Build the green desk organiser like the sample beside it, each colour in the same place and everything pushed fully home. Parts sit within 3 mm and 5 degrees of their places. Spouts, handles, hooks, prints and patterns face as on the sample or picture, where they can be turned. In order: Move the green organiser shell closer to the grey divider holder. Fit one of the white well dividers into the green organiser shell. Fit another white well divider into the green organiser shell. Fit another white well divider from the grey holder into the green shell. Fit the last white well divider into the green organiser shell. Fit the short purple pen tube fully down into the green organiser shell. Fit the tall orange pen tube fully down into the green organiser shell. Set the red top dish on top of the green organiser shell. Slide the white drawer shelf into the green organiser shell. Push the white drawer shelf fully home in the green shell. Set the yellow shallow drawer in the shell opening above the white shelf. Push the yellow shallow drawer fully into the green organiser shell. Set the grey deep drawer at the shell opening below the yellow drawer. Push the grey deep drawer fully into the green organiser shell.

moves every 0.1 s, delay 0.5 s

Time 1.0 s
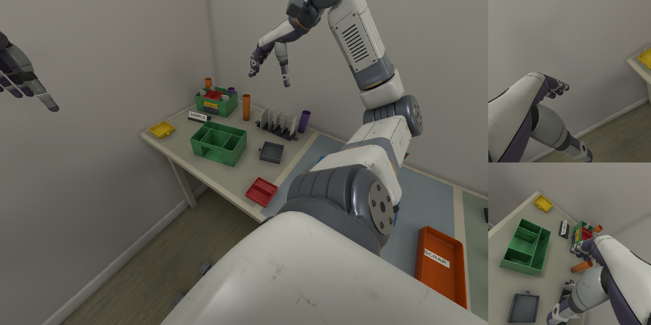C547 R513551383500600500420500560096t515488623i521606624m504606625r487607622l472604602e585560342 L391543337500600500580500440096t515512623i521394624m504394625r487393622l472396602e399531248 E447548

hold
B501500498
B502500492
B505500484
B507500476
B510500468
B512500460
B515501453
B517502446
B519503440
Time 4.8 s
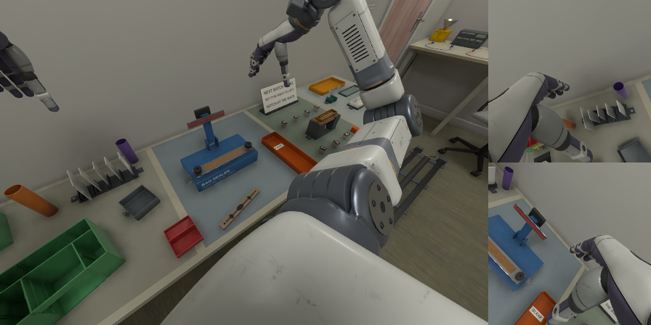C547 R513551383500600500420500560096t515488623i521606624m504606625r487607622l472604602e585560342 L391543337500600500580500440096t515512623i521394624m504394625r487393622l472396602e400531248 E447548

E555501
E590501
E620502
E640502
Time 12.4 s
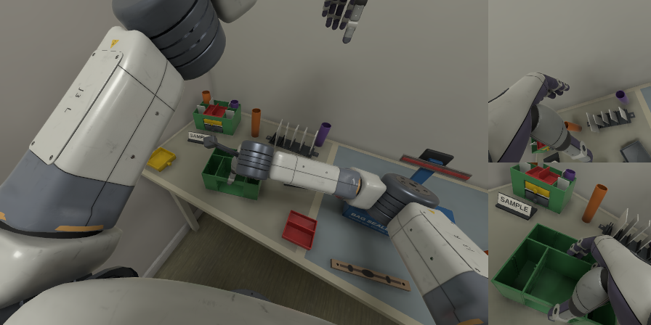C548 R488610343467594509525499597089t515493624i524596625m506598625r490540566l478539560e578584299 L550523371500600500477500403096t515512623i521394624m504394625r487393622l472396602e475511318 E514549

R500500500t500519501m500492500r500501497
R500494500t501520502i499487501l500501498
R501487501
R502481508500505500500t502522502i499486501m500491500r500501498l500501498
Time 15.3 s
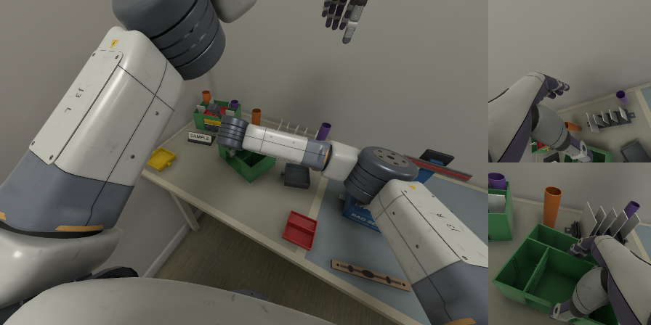C548 R495611368477593527575499566086t515496624i524596625m506596625r490543557l478542551e564571307 L550523371500600500477500403096t515512623i521394624m504394625r487393622l472396602e475511318 E514549

Rt500497500i500503500m500503500
R500500500t500495500i500505500m500505500
Rt500493499i500508500m500509500r500498503l501498502
Rt500496499i500505500m500506500r500498506l500499503
Ri500503500l501498506
R500499499t500501500l500499503e500496501
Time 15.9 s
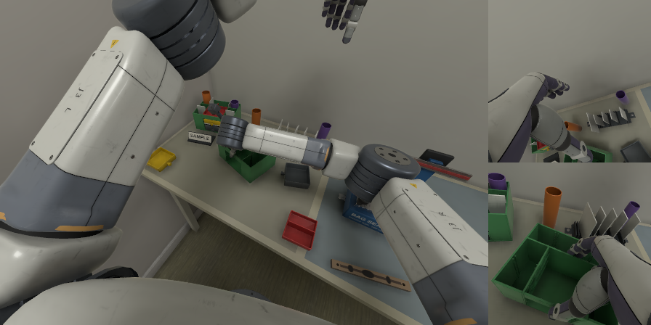C548 R495611368477593527575499566088t515494624i524597625m506597625r490543556l478542551e564570307 L550523371500600500477500403096t515512623i521394624m504394625r487393622l472396602e475511318 E514549

R501494498r500500502l501498503e503488502
R503487496r500500502l500499503e505486502
R504484496e506489501
R504486496r500500502
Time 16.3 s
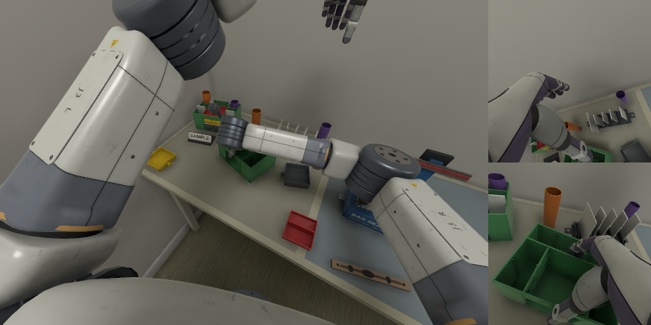C548 R495611368477593527575499566096t515487623i524605624m506605625r491541559l478541553e564570307 L550523371500600500477500403096t515512623i521394624m504394625r487393622l472396602e475511318 E514549

R503491498l500500501
hold
hold
hold
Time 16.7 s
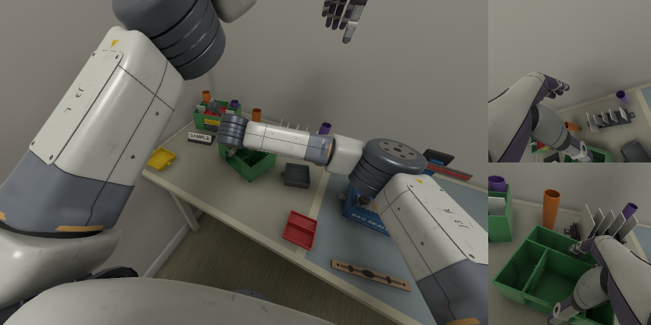C548 R495608367477593527575499566096t515488623i524604625m506606625r491540564l479539557e565566308 L550523371500600500477500403096t515512623i521394624m504394625r487393622l472396602e476511318 E514549

Rt500502501i500499500m500498500
hold
hold
Ri500503499
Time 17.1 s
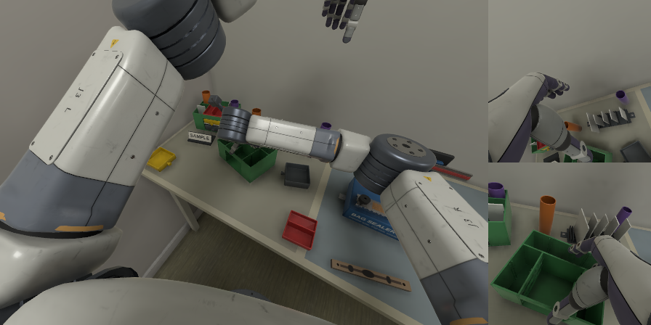C548 R496604366477593527575499566096t515488623i524604625m506606625r491540565l478539559e567564308 L550523371500600500477500403096t515512623i521394624m504394625r487393622l472396602e476511318 E514549

hold
hold
R504499502500496499500t500512501i500493499m500488500 L496500505
R509499504501491497500 L492500511e494495500
R516498508501484495500t500512500i500492499m500489500 L485500520e490492500
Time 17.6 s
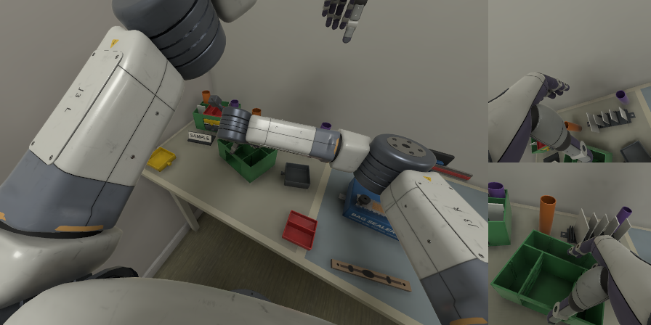C548 R496604366477593527575499566096t515490624i524599626m506604625r491540565l478539559e567564308 L550523371500600500477500403096t515512623i521394624m504394625r487393622l472396602e476511318 E514549

R522497512501478493500t500509499i500491499m500488500 L480500526e490494502
R529496515502471490500t500510500i500488500m500488500 L474500534
R533496517502465489500t500512500i500488500m500488500 L471500538
R536496518502463488500t500512500i500488500m500488500e545485482 L472500536
R537495518502463488500t500510500i500488500m500488500 L477501530
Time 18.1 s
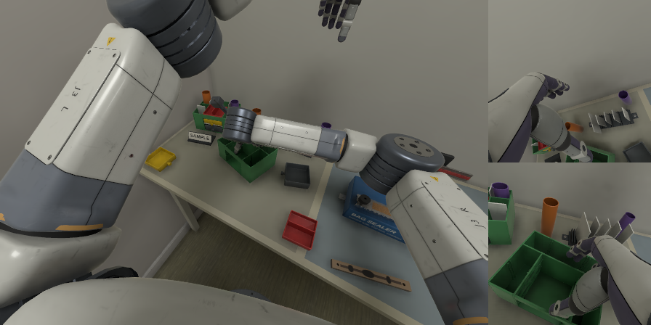C548 R499604367477594526569497573077t515501625i523593626m506593625r491540565l478539559e569563307 L548523374500600500477500403096t515512623i521394624m504394625r487393622l472396602e475510318 E514549

R536495518502462488500t500509500i500490500m500495500 L484500521
R535495517502463488500t500508500i500495500m500494500e525486486 L490499513
R534495517502465488500t500503500i500497500e516483489 L495500506
R530496515502469490500t500499500i500499500m500499500e509487494
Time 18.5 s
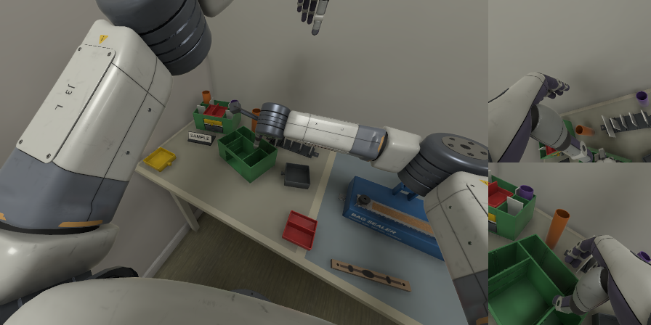C548 R511603373481596519530488595053t515513625i523580625m506580626r491540565l478539559e585559303 L537523388500600500477500403096t515512623i521394624m504394625r487393622l472396602e471510319 E514549

R528496515502470490500t500505499i500496500m500497499
R528496515502470490500t500502500i500499500m501500500
R527497514502470490500m500499500
R526498512502472491500
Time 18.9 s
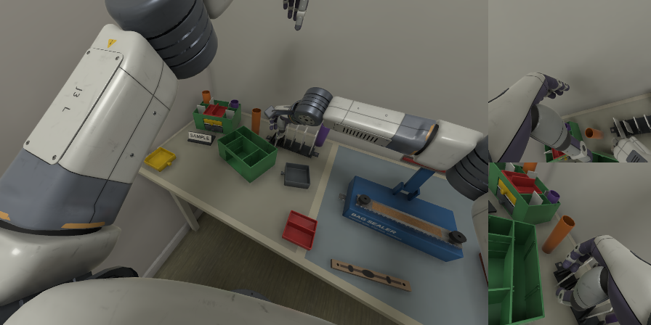C548 R526601380491599514475484596032t515523625i523570625m506570626r491540565l478539559e599553296 L531523396500600500477500403096t515512623i521394624m504394625r487393622l472396602e473511319 E514549

R523498510502475492500i500501500
R517498508501481493500
R510499505501487495500
hold
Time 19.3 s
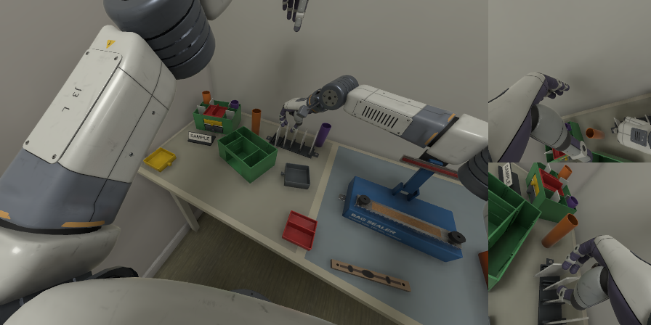C548 R538599387499599514436489576027t515526624i523567625m506568625r491540565l478539559e601551295 L531524397500600500477500403096t515512623i521394624m504394625r487393622l472396602e472512320 E514549

R501500500500498499500
R501500500
hold
hold
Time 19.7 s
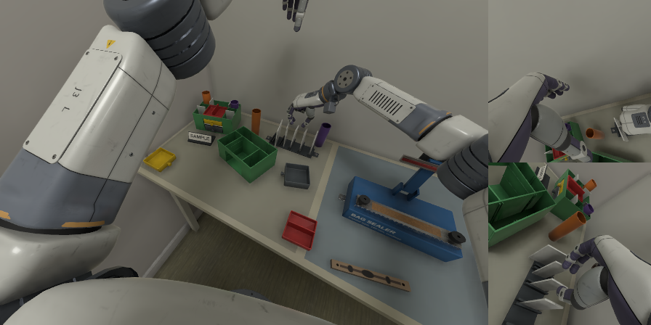C548 R547599391504599516415495552028t515525625i523568625m506568625r491540565l478539559e597555297 L531524397500600500477500403096t515512623i521394624m504394625r487393622l472396602e472512320 E514549

hold
hold
L501499500
hold
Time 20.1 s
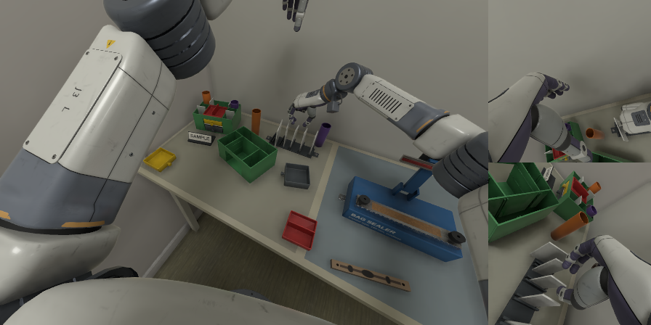C548 R548599391505598517413497549028t515525625i523568625m506568625r491540565l478539559e596555298 L531523397500600500477500403096t515512623i521394624m504394625r487393622l472396602e472512320 E514549

hold
L501500500
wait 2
R500505501t500506500i500495500m500495500
R500510501
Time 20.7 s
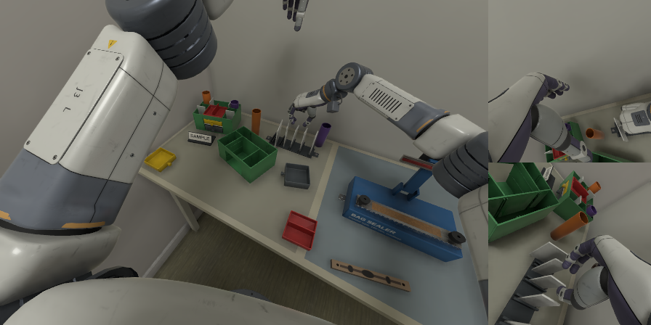C548 R548599391505598517413497549028t515525625i523568625m506568625r491540565l478539559e596555298 L531523397500600500477500403096t515512623i521394624m504394625r487393622l472396602e473511320 E514549

R501516502t500506500i500495500m500495500
R501518503t500505500i500495500m500495500
R501517503t500505500i500495500m500495500
R500512502t500505500i500495500m500495500
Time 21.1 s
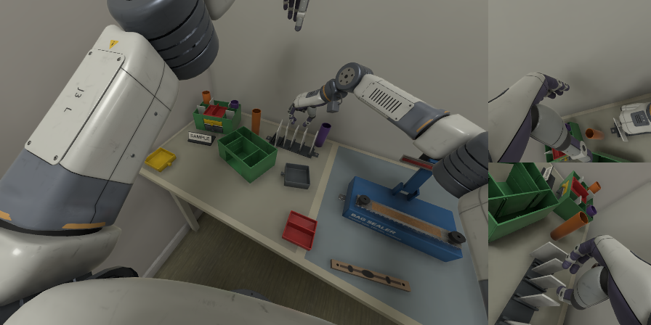C548 R548599391505598517413497549028t515525625i523568625m506568625r491540565l478539559e596555298 L531523397500600500477500403096t515512623i521394624m504394625r487393622l472396602e473512319 E514549

R500506501t500505500i500494500m500495500
Rt500505500i500494500m500495500
Rt500505500i500494500m500495500
Rt500505500i500495500m500494500
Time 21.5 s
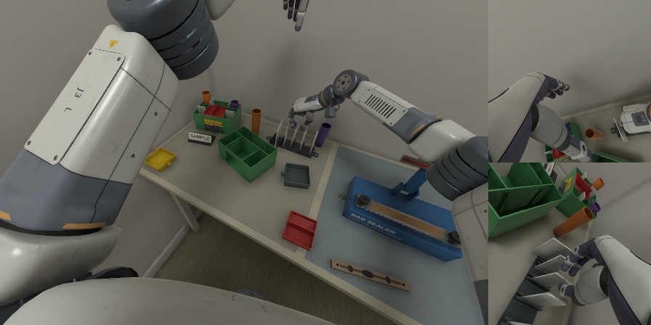C548 R548604392505598517413497549016t515532625i523562626m506562626r491540565l478539559e595558298 L531523397500600500477500403096t515512623i521394624m504394625r487393622l472396602e473511319 E514549

Rt500504498i500498499m500498499
Rt501510496i499496497m500497497r499500498l501501498
Rt502516494i498494497m500495496r500500497
Rl501501497
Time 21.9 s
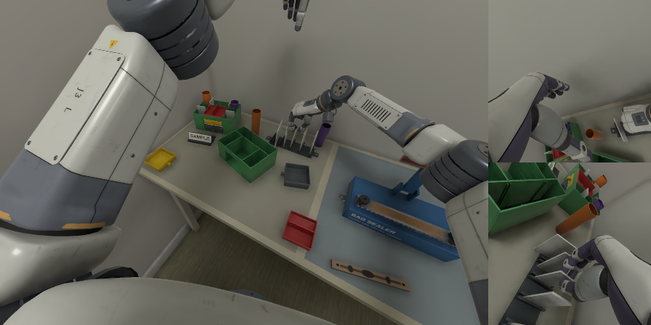C548 R548607393505598517413496549003t515538625i524556626m506556626r491540565l478539559e594560299 L531523397500600500477500403096t515512623i521394624m504394625r487393622l472396602e473512319 E514549

Ri498493497m499494497r500500497
Rt501513495i498492497r500500497l500500498
Rl500500498
Rr500500497l500500498
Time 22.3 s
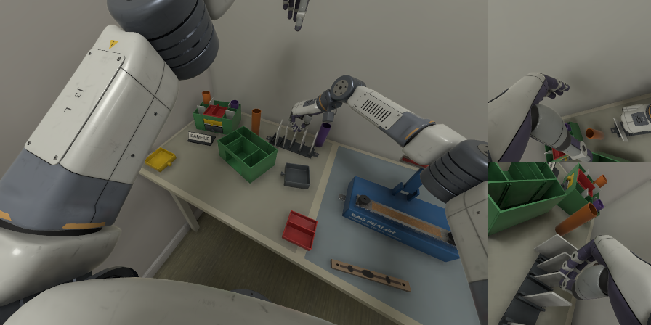C548 R548607393505598517413496549000t515539625i524553626m506554626r490540565l479539559e594560299 L531523397500600500477500403096t515512623i521394624m504394625r487393622l472396602e473512319 E514549

hold
Rm500494497r500501497l500501498
hold
R501500500
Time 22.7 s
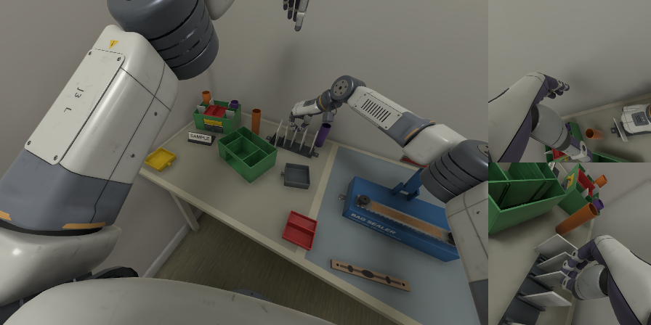C548 R548607393505598517413496549000t515540624i523554625m506554625r490540561l479540556e594560299 L531523397500600500477500403096t515512623i521394624m504394625r487393622l472396602e473512319 E514549

Rr499501498l500501498
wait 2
R500493500r500502499
R500484500e502489499
R499471499e502481501
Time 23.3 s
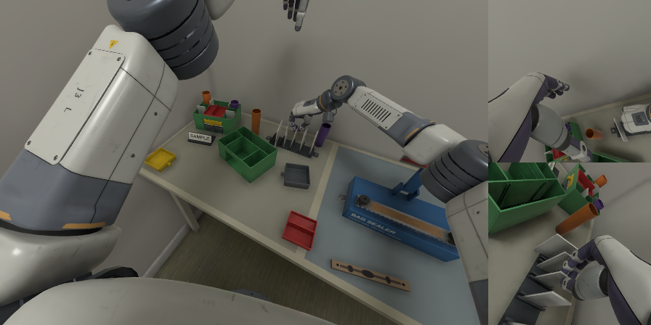C548 R549607393505598517413496549000t515540624i523554625m506554625r490541557l479541553e594560298 L531523397500600500477500403096t515512623i521394624m504394625r487393622l472396602e473512319 E514549

R496461497500501500500
R488452493500503500500
R479450487500505500500
R468456480499508500500
R460467475499510500500e502470496
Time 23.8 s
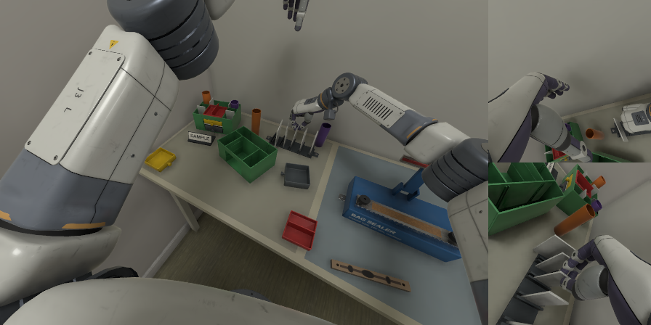C548 R549604393505598517413496549000t515540624i523554625m506554625r490543556l478542551e594558298 L531523397500600500477500403096t515512623i521394624m504394625r487393622l472396602e474511319 E514549

R453478472499512501500e499470496
R451484470499512501500
R456492472499511501500
R463498477499510501500
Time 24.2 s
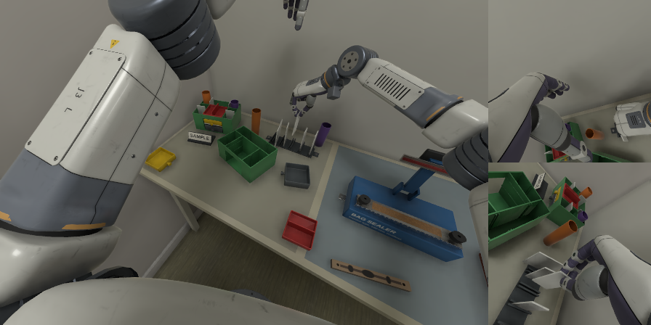C548 R544586390506598517415496552000t515540624i523554625m506554625r490543555l478542551e596547298 L531523397500600500477500403096t515512623i521394624m504394625r487393622l472396602e474511319 E514549

R474511484499507500500
R483520490499504500500
R492523495
R497518498500501501500
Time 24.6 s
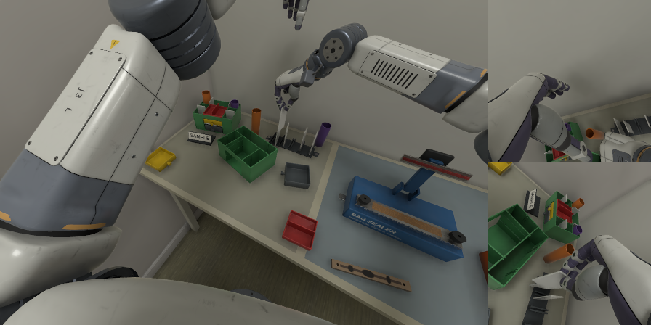C548 R526575378508599515424497565000t515540624i523554625m506554625r490543555l478542551e596535296 L531523397500600500477500403096t515512623i521394624m504394625r487393622l472396602e474511319 E514549

R500509500 L500500500
R500503500
hold
R500500500
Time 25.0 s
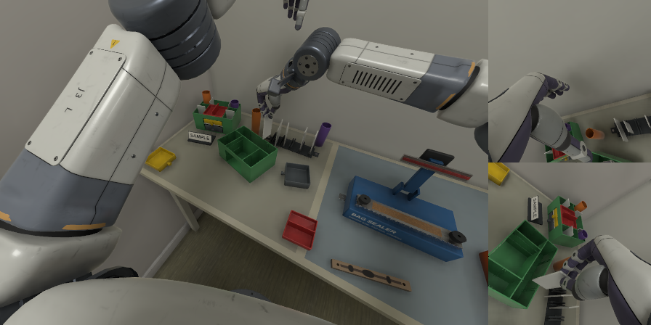C548 R514578371510599513431497573000t515540624i523554625m506554625r490543555l478542551e592532298 L531523397500600500477500403096t515512623i521394624m504394625r487393622l472396602e474511319 E514549

hold
R504503503497501502500
R506506504495501505500
R505506504496501504500
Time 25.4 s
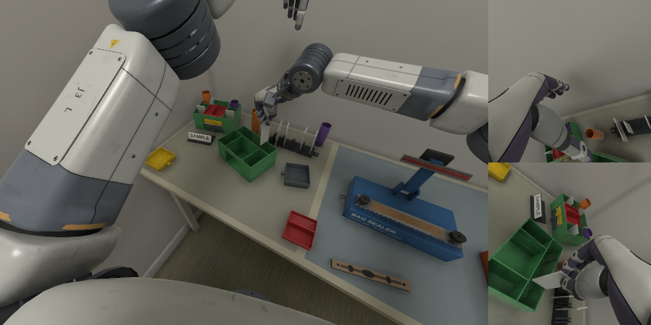C548 R513583370509599513432497573000t515540624i523554625m506554625r490543555l478542551e593535298 L531523397500600500477500403096t515512623i521394624m504394625r487393622l472396602e474511319 E514549

R502504502
R499502500
R499502499
R501504500e500499500
R502506502e500499500
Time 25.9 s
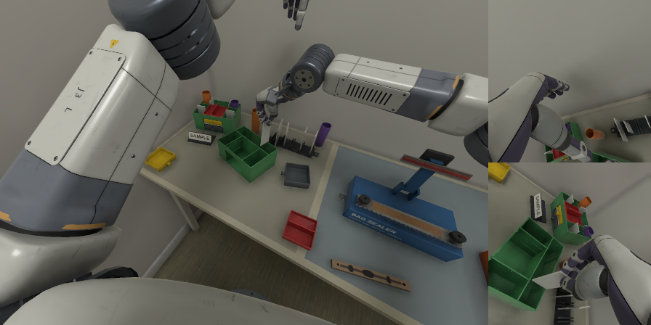C548 R514584371506599509433497574000t515540624i523554625m506554625r490543555l478542551e593536298 L531523397500600500477500403096t515512623i521394624m504394625r487393622l472396602e474511319 E514549

R500507500502500498500
R496507497503500497500
R496505496503500497500
hold
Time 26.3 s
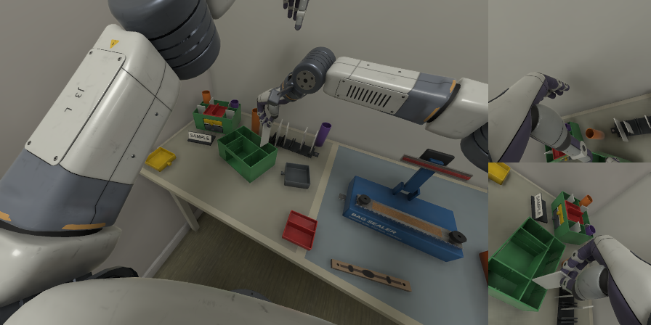C548 R515585371505600508433497574000t515540624i523554625m506554625r490543555l478542551e593538298 L531523397500600500477500403096t515512623i521394624m504394625r487393622l472396602e474511319 E514549

hold
hold
R500509500t503522491i498488495m500491496r500499501l500500501
R500516500t505533483i496482492m499485492
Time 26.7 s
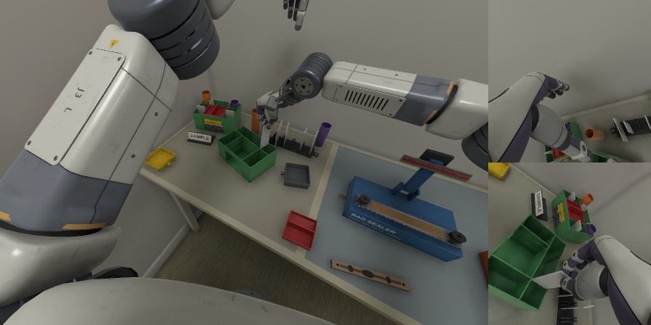C548 R514588371507599510433497574000t515540624i523553625m506554625r490543555l478542551e593537298 L531523397500600500477500403096t515512623i521394624m504394625r487393622l472396602e474511319 E514549

R500524500t505534481i496482491
R501530500499500499500m498484491r500501500
R501533500l501500499
R501534500499500499500t506533482i497481491
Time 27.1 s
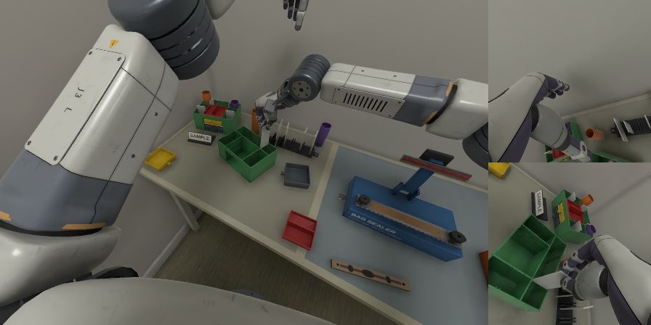C548 R514588371508599512433497574000t515540624i523553625m506554625r490543555l478542551e593537298 L531523397500600500477500403096t515512623i521394624m504394625r487393622l472396602e474511319 E514549

R501533500e499512502
R501533499500500499500
R500529500
R501525500499500499500
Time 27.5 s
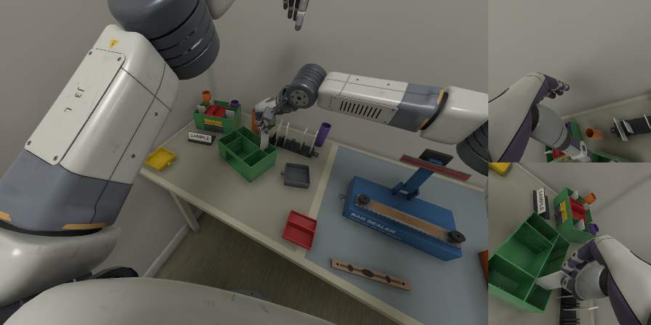C548 R514593371508599512433496574000t514542624i522553625m507553625r490543556l478542552e593540299 L531523397500600500477500403096t515512623i521394624m504394625r487393622l472396602e474511320 E514549

R501518500
hold
hold
hold
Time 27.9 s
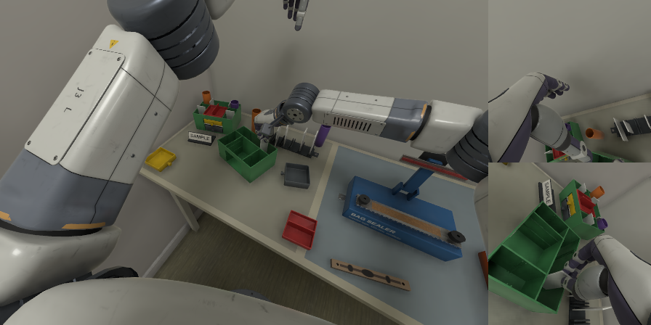C548 R514603371509599513433496574000t514542624i521553625m506553625r490543556l479542551e593544300 L531523397500600500477500403096t515512623i521394624m504394625r487393622l472396602e474511320 E514549

R500503500t503518493i500489496m499492496
R500500500t500499500i500499500m500499500
R500499500t500498500i499502500m500502500
R500499499t500496500i498504500m500504500 L499500501
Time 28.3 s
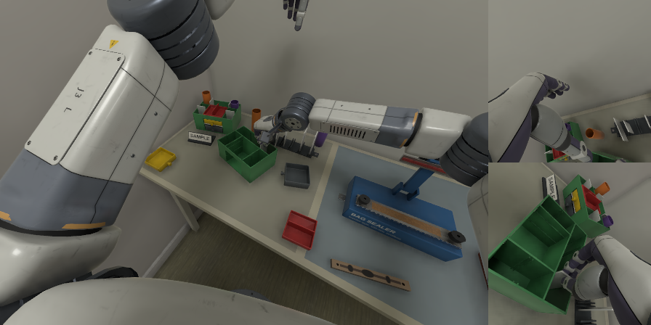C548 R514608371509599513433496574000t514541624i521553625m506553625r490543556l479542551e592546300 L531523397500600500477500403096t515512623i521394624m504394625r487393622l472396602e474511320 E514549

R500493499t500490500i500513500m500511500r500499502l500499501 L493500501
R499484498t501486500i501515499m500515500r500498506l501497503 L485500503
R499476499t501489500i502511499m500511500r500499504l500498505 L472500507
R503473500499499500500i502504500m500505500r500497504 L461500510
R515480506498496500500r500498504l500500502e508491494 L450500512e452501512
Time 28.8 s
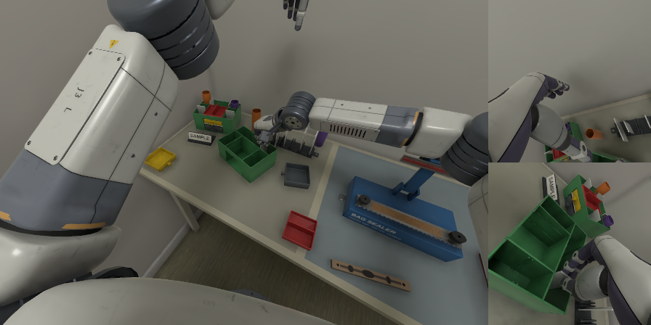C548 R514608370509599512433497574000t514539624i521554626m506554625r490543556l479542551e592546300 L531523397500600500477500403096t515512623i521394624m504394625r487393622l472396602e474511319 E514549

R528490512497494501500i501499500r500499505l500501503 L445501513e451502510
R542498519495491502500 L449500513e457503506
R552502524494489502500i501500500l500500503 L458501511e468503504
R558503527494488502500 L471500508
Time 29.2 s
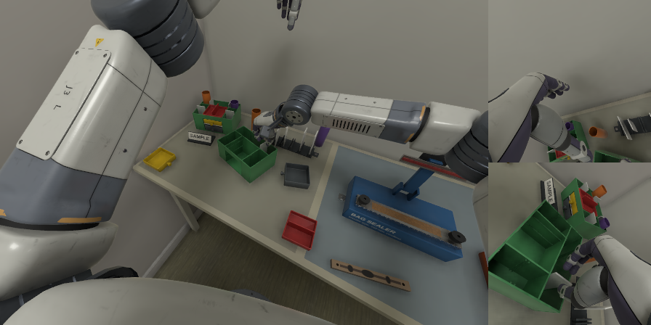C548 R513602370509599512433497574026t515527624i521568625m506568625r490542561l479539554e593543299 L525523398500600500477500403096t515512623i521394624m504394625r487393622l472396602e466512322 E514549

R558504526495488501500 L482500505
R551503523495488501500 L491500502
R543502519496490501500
R530501514497493501500
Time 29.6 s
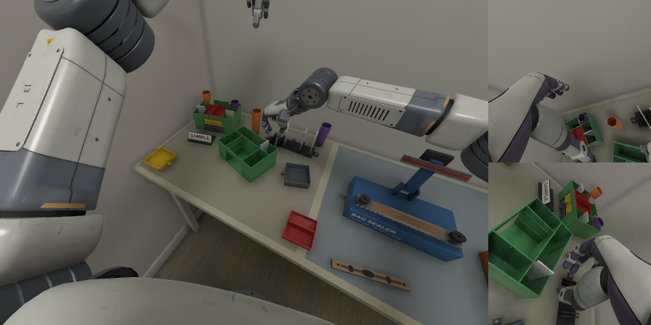C548 R524596374507599509427500568028t515525624i523568625m506569625r490540565l478540557e597543297 L504523403500600500477500403096t515512623i521394624m504394625r487393622l472396602e447513326 E514549

R520501509498496500500
R509501505
R503500502
hold
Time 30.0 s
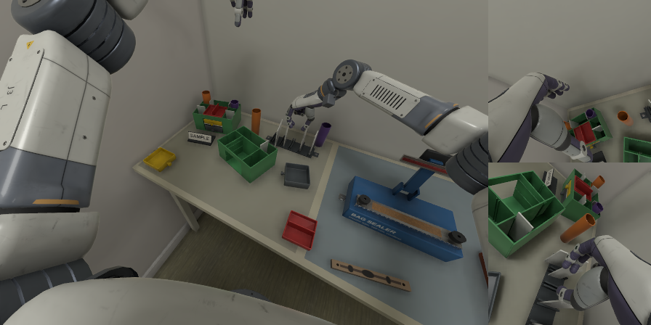C548 R547597385504600501416503555029t515525624i524569625m506569625r490540566l478539559e596551298 L495523405500600500477500403096t515512623i521394624m504394625r487393622l472396602e440513327 E514549

hold
R501505500t500504500i500495500m500496500
R501510500
R501516500i500495500m500496500
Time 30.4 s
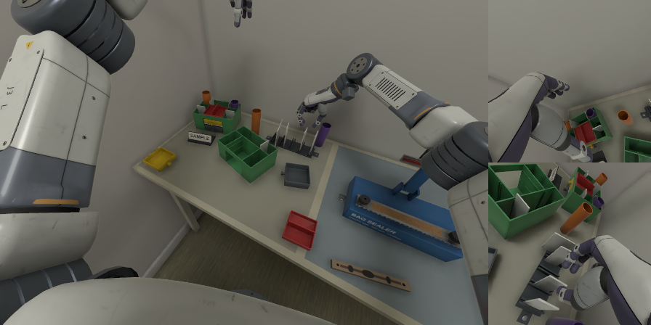C548 R556598389503600498413503549029t515525624i524569625m506569625r490540566l478539559e590552301 L494523405500600500477500403096t515512623i521394624m504394625r487393622l472396602e440513327 E514549

R500518500t500503500i500495500m500496500
R500517500t500503500i500495500m500496500
R500512500i500495500m500496500
R500506500t500503500i500494500m500496500
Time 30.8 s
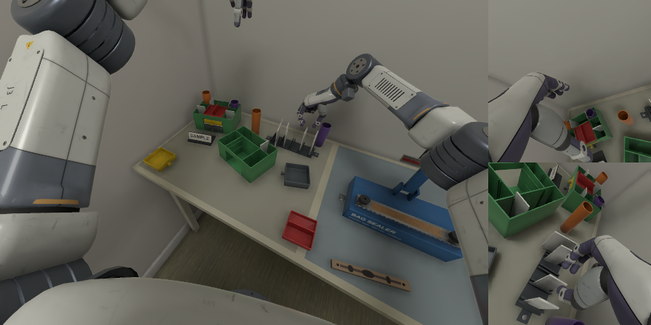C548 R556599389503600498413504549025t515527624i524566626m506567625r490540566l478539559e590552301 L494523405500600500477500403096t515512623i521394624m504394625r487393622l472396602e440513327 E514549

R500502500t500503500i500494500m500496500
Rt500503500i500494499m500496500
Rt500503500i500494499m500495500
Rt500504500i500496500m500495500
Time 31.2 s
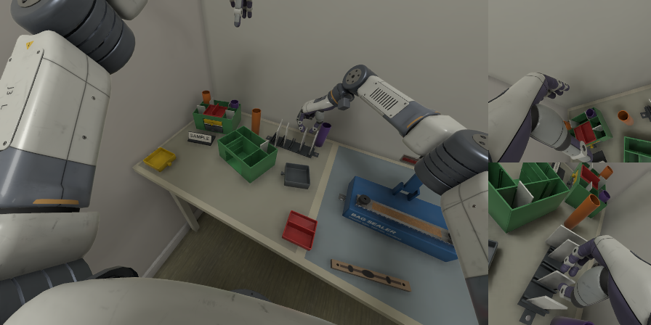C548 R556606389503600498413504549015t515531624i524560626m506562625r490540566l478539559e590556301 L494523405500600500477500403096t515512623i521394624m504394625r487393622l472396602e440513327 E514549

Rm500495500
Rt499500500i499500500m500499500
Rt500504499i498497499m500499499r500500499
Rt501510496i498495497m500497497r500500497l501500498
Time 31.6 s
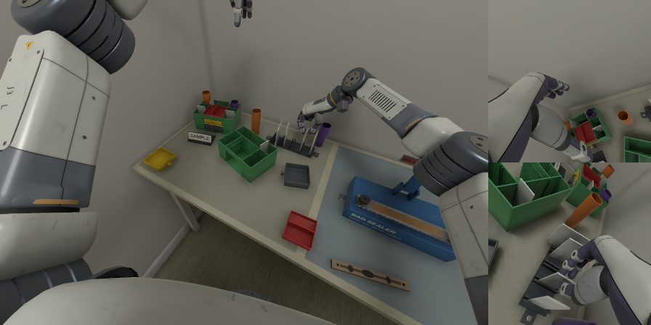C548 R556607389503600498413504549006t515534624i524553625m506557625r490540566l478539559e590557301 L494523405500600500477500403096t515512623i521394624m504394625r487393622l472396602e440513327 E514549

Rt502513495i498493497m500495497
Rt501512496r500500497l501501497
Rt501512496i498492497r500500497
R500498500l500500498
R500492500r500500497l500500498
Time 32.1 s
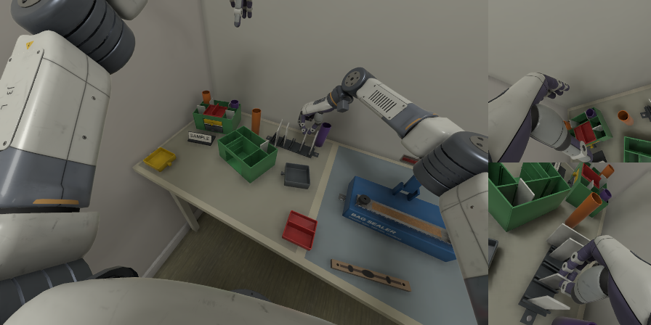C548 R556607389503600498413504549002t515535624i524552626m506553625r490540566l478539559e590557301 L494523405500600500477500403096t515512623i521394624m504394625r487393622l472396602e440513327 E514549

R500484500r500500497l500500498e501487501
R498471500
R494459500r500501497l500501498
R483453500500502500500
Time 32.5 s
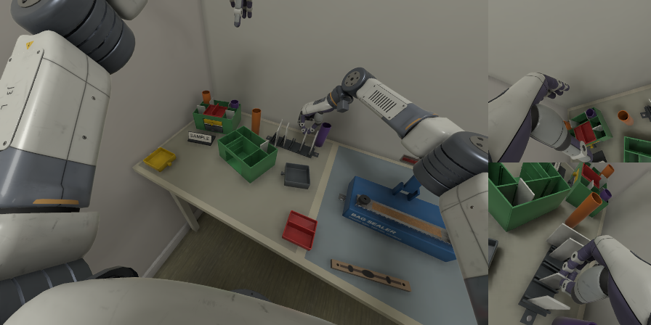C548 R556607389503600498413504549000t515538623i523551625m507552624r490540562l479540556e590557301 L494523405500600500477500403096t515512623i521394624m504394625r487393622l472396602e440513327 E514549

R471453500501505501500
R457461500501507501500m499495498r499501499l500501498
R448472500501509501500e488480504
R441482500501510501500
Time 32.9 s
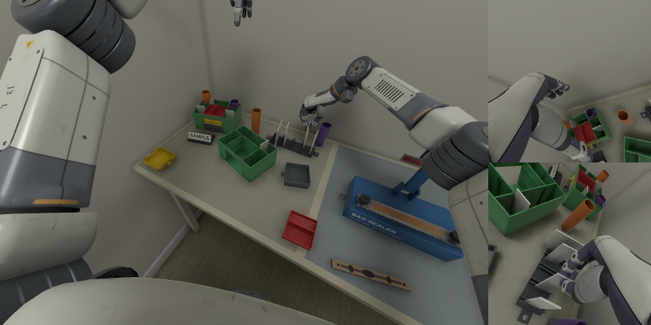C548 R556598389503600498413504549000t515538623i523551625m507552624r491540559l479540554e590552301 L494523405500600500477500403096t515512623i521394624m504394625r487393622l472396602e440513327 E514549

R439486500501511501500r500501499
R438489500501511501500
R439489501501511502500e469484507
R445494501501509502500
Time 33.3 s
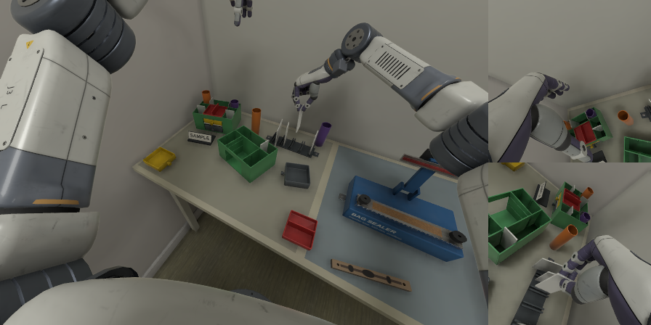C548 R542580389502600499417502555000t515538623i523551625m506552624r490541557l478541552e588543302 L494523405500600500477500403096t515512623i521394624m504394625r487393622l472396602e440513327 E514549

R454499500501508501500
R467511500501506501500
R480521500501504500500
R490524501
